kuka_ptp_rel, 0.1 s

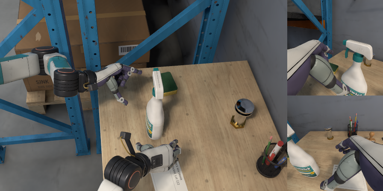R joints 69 34 -53 99 56 -59 75, 633 -6 1056, 6 71 -70, 100 -7 2, 93, tips 15 -10 122, 21 103 119, 4 105 123, -13 105 119, -28 101 98. L joints 59 40 -44 129 6 -106 107, 576 183 1113, 71 -20 -68, -52 -80 -31, 65, tips 15 10 122, 16 -103 119, 6 -36 87, -8 -31 78, -18 -32 71. Torso joints 379. Camera 493 -521 1987, 10 60 -79, 99 -13 3

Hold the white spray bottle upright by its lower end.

R: PTP_REL {A1 -2.04, A2 -0.39, A3 0.51, A4 -0.26, A5 -0.88, A6 2.88, A7 0.71}
L: PTP_REL {A1 -1.02, A2 -1.27, A3 -1.05, A4 0.12, A5 -4.42, A6 -0.78, A7 3.14}
L: GRIP(65.1)
